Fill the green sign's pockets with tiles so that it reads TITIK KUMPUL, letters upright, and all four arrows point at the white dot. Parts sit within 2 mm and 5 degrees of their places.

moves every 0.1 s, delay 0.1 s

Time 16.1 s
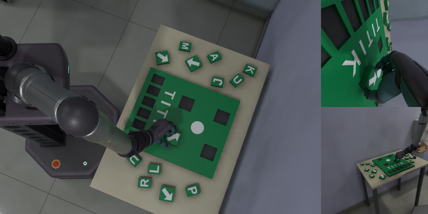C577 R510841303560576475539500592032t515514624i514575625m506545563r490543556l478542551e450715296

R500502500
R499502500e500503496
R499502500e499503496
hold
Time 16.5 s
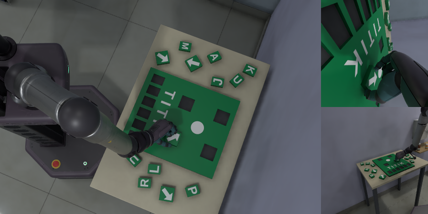C577 R511842303560576475539500592032t515514624i514575625m506545563r490543556l478542551e450716295

R499501500
hold
hold
Rt500508499i501492499
R499499500t501500500i500499500
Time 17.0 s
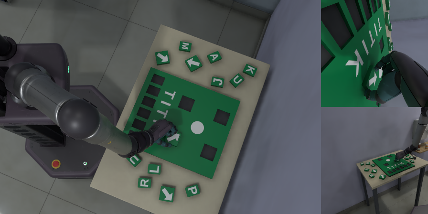C577 R511843303560576475539500592033t514513624i514576625m506545563r490543556l478542551e450716295

R499498500t500498500i500502500
R499496500t500496500i500504500
R499491500t500491500i500512500m500499503r500499502l500499501
R499486499i501512500m500499506r500497503l501498505
R499481493t501496500i501507500m500500506r500498506l500499504
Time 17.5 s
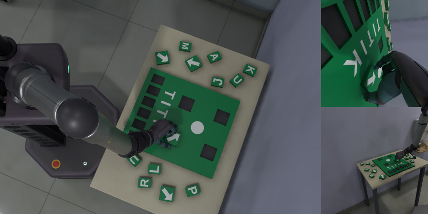C577 R510841303560576475539500592044t514506624i514585625m506545565r490542557l478541551e449715295

R497480485499498499500m500500506r500499504l501498504
R496484473499496498500m500499505l500499504
R495490462499495497500m500499504r500500502l501500504
R494494452499494497500r500500502
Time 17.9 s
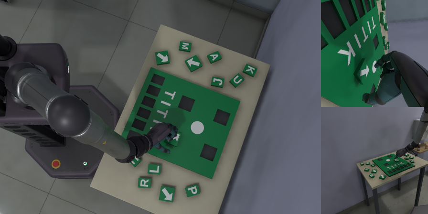C577 R510835297562575476536500593048t515504624i515589625m506544573r490540562l478539557e445711296

R493496445499494497500r500500502
R492497442499494497500r500500502l500500501
R491499440499494497500r500500502
R491501440499494497500
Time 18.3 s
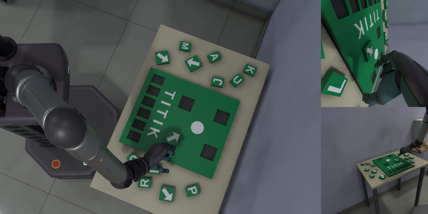C577 R508834278566572480529500596047t515504624i515589625m506544574r490540565l479539560e443714289

R491504441499494497500r500500501
R492509447499494497500
R493513454499494497500e497530473
R495517467
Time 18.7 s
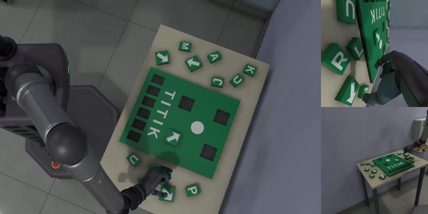C577 R505835260570570484523500597047t515504624i515589625m506544574r490540566l479539560e442722280

R496517477500497498500
R498512489
hold
hold
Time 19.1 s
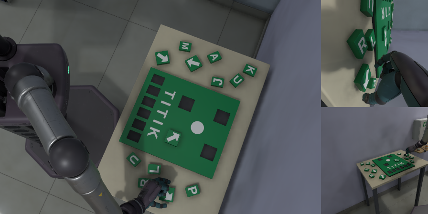C577 R504841250572568487518499598047t515504624i515589625m506544574r490540566l479539560e441731273

hold
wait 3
R500499502
hold
hold
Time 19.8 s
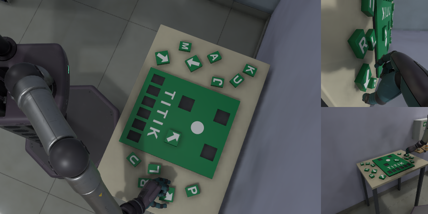C577 R504841250572568487518500598047t515504624i515589625m506544574r490540566l479539560e441731273

hold
hold
R499505501t500505500i500495500
R499510501
R499511501t500505500i500495500
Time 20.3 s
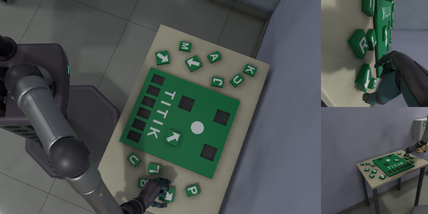C577 R504842250572568487518500598044t515507624i515586625m506544574r490540566l479539560e441732273

R499508500t500504500i500495500
Rt500504500i500495500
Rt500504500i500495500
Rt500503500i500495500
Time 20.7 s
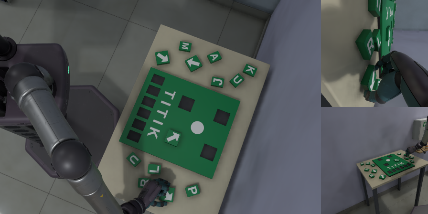C577 R504845250572568487518499598035t515512624i515580625m506544574r490540566l479539560e442734272

Rt500504500i500495500
Rt500502500i500498500
Rt501507499i501493499m500500499r500500499l500500498
Rt501513499i501488498m500500497r500500497
R499498501t501514499i501486498l501500497
R499493501t501516498i501485498m500500497r500500497
R500487502m500500497r500500497l501501498
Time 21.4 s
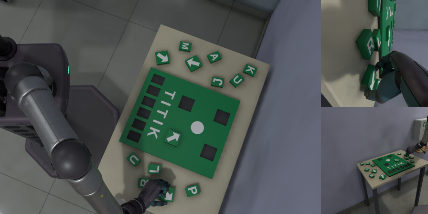C577 R504845250572568487518500598031t515514624i515576625m506544571r490540563l479539558e442734272

R502481506499504500500m500500497r500500497l501500498
R506479511500509500500i502484497m500500497r500500497l500500498
R513479519500515500500
R518482526500520500500t500515498m500500497r500501497l500500498
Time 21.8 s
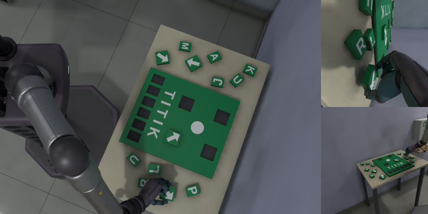C577 R505841251572568485521500598031t515515624i515577626m506544568r490540561l479540555e441729275

R523486533500522500500
R525489537500524500500m500500497l500501498
R527492539500524500500
R527494540500524500500m500501498r499501499l500501499
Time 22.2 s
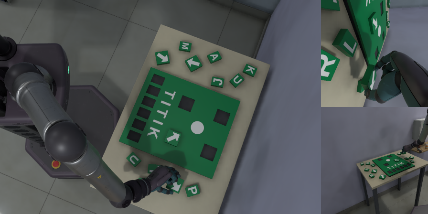C577 R513835261565568466546500589031t515514624i515576625m506544564r490541557l479540553e442719283

R527496540500524500500
R528497540500524500500
R528497539500524500500t501515498r500502499l500501499
R528498539500524500500
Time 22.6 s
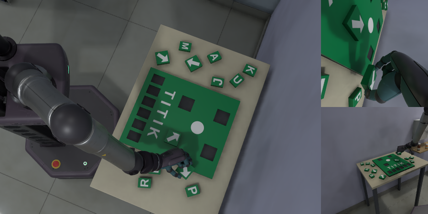C577 R523833274553568449570500571031t515514624i515576625m506545563r490541557l478541552e447714293

R528498538500524499500
R529498538499525499500
R530498537499525499500
R530498537499525499500
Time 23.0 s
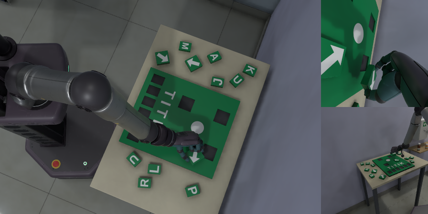C577 R532833286536568436587500549031t515514624i515576625m506545563r490543556l478542551e459714315

R528499535499523499500
R527499533499522499500
R525500530499520499500
R525499528499518499500
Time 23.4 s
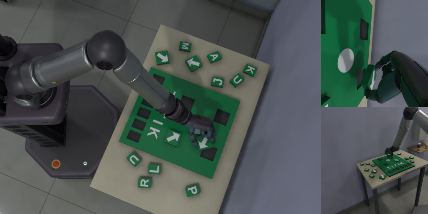C577 R541834298516568429598500522031t515514624i515576625m506545563r490543556l478542551e466719343

R524499526500517498500e504526542
R525500528500518498500e509521511
R526502529500521499500e514522492
R526504531500523500500
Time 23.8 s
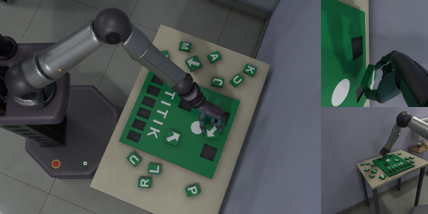C577 R550834308502568426600498501031t515514624i515576625m506545563r490543556l478542551e468728361

R524504530500524501500
R520506526500522501500
R516510520500520500500
R510513513501514500500
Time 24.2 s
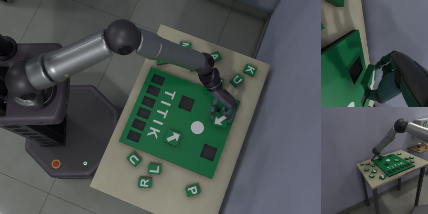C577 R558835319481567429596499473031t515514624i515576625m506545563r490543556l478542551e474740357

R505513506
R501509501500503500500
R499505499
hold
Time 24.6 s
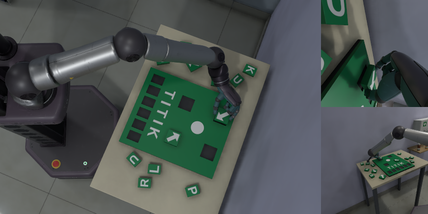C577 R561840323472568432592499461031t515514624i515576625m506545563r490543556l478542551e477750357

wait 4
R499499498
hold
hold
R499499498
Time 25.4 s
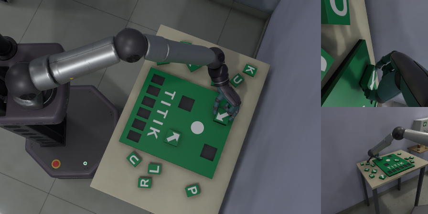C577 R561840323472568432592499461031t515514624i515576625m506545563r490543556l478542551e477751357

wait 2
R499501499501500500500
R499502499
R499504499
R499504499
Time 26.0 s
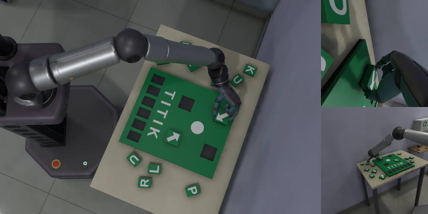C577 R561841322472568432592499461031t515514624i515576625m506545563r490543556l478542551e478751357

R498503499
R498502498
R498502498
R499502499
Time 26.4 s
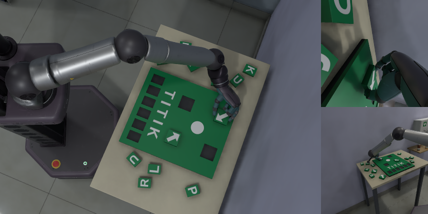C577 R561842322472568432592499461031t515514624i515576625m506545563r490543556l478542551e478752357

hold
hold
hold
R499499499t501512498i501489498
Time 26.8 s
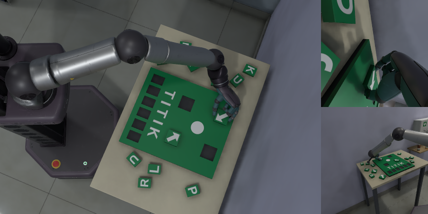C577 R561843322472568432592500461031t515514624i515576625m506545563r490543556l478542551e478752357

R499498499t500504500i500496500
R499497499t500499500i500501500
R499495500t500497500i500503500
R499491500t500495500i500505500
R499487500t500495500i500506500m500499505r500498504l501498504
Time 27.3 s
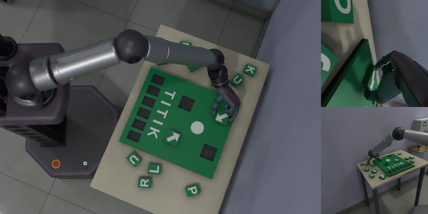C577 R561842322472568432592499461035t515512624i515579626m506545563r490543556l478542551e478752357

R501483502500497500500t500499500i500504500m500499506r500499504l500499503
R503481506500492500500m500501507r500498506l501498505
R506484512500486500500m500500506r500500504l500500503
R507490517500482500500m500500505r500500503l500500503e492482511
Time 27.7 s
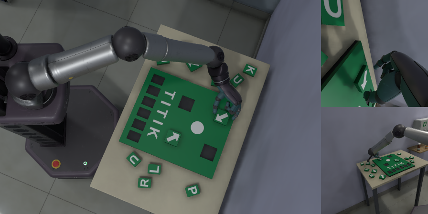C577 R562836324476568431594500466040t515510624i515584626m506544570r490541561l478540556e477747357

R509495522500479500500m500499503r500500502l500500502
R511496526500478500500r500500502
R513496526500477500500m500500501r500500502l501500501
R513496527500477500500l501500501
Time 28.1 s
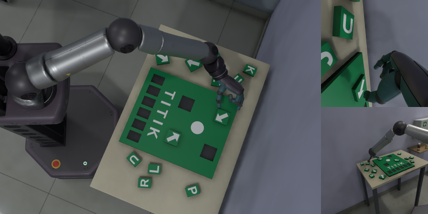C577 R566834332493568427600500491039t515510624i515584626m506543574r490541564l478540558e474741360

R513497526500477500500r500499501
R513497526500478500500r500499501l500499501
R513498526500478500500
R513499526500478499500
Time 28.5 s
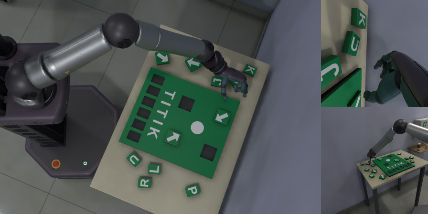C577 R572833341514567427598500518039t515510624i515584626m506544574r490540566l479539559e472738363

R513499526500477499500e496502512
R513500525500477499500e496504513
R513500526499477500500
R513501525499478500500
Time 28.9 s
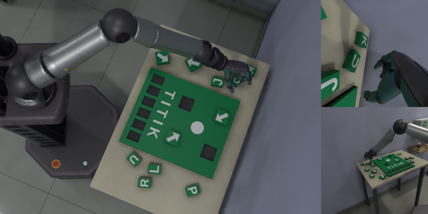C577 R578833351534567434589499545039t515510624i515584626m506544574r490540566l478539560e470738366

R513502525500478500500
R513503524500478500500
R513503524500477500500
R514503524500477499500
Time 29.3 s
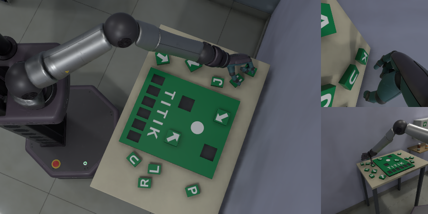C577 R584835360550566444574501567039t515510624i515584626m506544574r490540566l478539560e472739363

R513505522501478499500
R512508519501479499500
R509511513500482499500
R507512507500487499500
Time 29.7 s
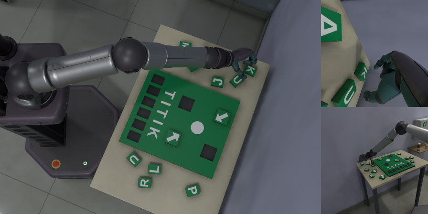C577 R588838369562566459555501584039t515510624i515584626m506544574r490540566l478539560e477743346

R504509503501492499500
hold
R500501499501499499500
hold
